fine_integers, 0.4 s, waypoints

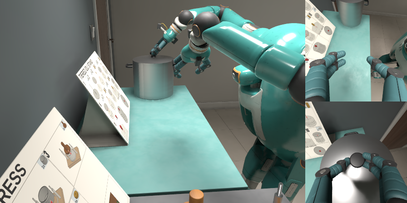R 466 -406 1106, 66 -15 -73, -21 -98 1, 25, tips 0 -20 145, 12 23 146, -12 20 146. L 402 77 1126, 0 -70 -71, -100 -2 1, 51, tips 0 35 145, 12 -33 147, -12 -33 147. Base. Camera 618 931 1356, -10 -93 -36, -99 11 -2
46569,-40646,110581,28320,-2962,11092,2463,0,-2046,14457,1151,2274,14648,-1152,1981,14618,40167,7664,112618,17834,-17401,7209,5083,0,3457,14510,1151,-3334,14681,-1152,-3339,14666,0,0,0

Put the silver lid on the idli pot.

46584,-40643,110592,28230,-2876,11023,3157,0,-2455,14477,1152,2622,14672,-1152,2421,14643,40179,7672,112623,17834,-17404,7211,5151,0,3535,14521,1152,-3369,14686,-1152,-3375,14671,-1,0,0
